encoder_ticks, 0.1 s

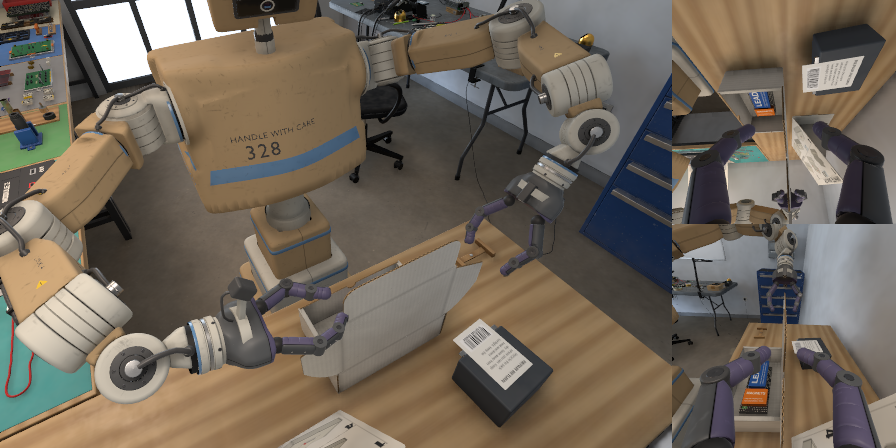R joints 88 39 -76 67 -48 54 143, 510 -124 285, 0 97 -26, 100 0 0, 29, tips 0 -23 146, 0 23 146. L joints 117 30 -120 68 -50 52 -35, 509 188 220, 0 -58 -81, 100 -1 1, 68, tips 0 42 146, 0 -42 147. Torso joints 444. Base. Camera 774 -245 717, -64 33 -69, 48 88 -3
3051,2496,1179,2810,1500,2668,3671,29,0,-23,146,0,23,146,3382,2392,685,2826,1475,2637,1645,68,0,42,146,0,-42,147,444,0,0,2048

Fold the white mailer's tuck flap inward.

3051,2496,1178,2809,1500,2669,3670,30,0,-23,146,0,23,146,3383,2384,683,2822,1471,2636,1652,68,0,42,146,0,-43,147,444,0,0,2048
